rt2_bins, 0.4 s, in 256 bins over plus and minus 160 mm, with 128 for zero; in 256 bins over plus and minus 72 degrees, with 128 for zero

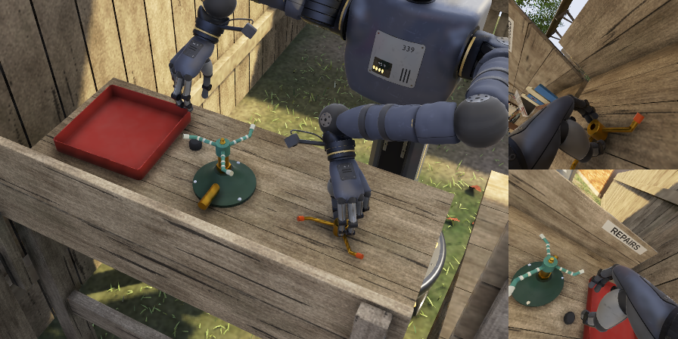R 478 -324 169, 4 1 -100, 99 -10 4, 42, tips 15 18 124, 24 75 126, 6 75 125, -10 40 66, -22 39 59. L 503 79 27, 20 19 -96, -69 -67 -28, 40, tips 15 -19 124, 24 -74 125, 6 -74 125, -10 -40 66, -22 -39 60. Camera 1260 359 980, -59 -39 -71, -56 83 1

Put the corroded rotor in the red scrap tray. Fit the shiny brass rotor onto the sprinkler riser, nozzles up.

0 150 174 134 128 114 167 143 128 128 128 128 128 128 128 128 128 128 128 128 128 128 128 128 128 128 128 128 128 147 128 128 128 128 128 128 128 128 128 128 128 128 128 128 128
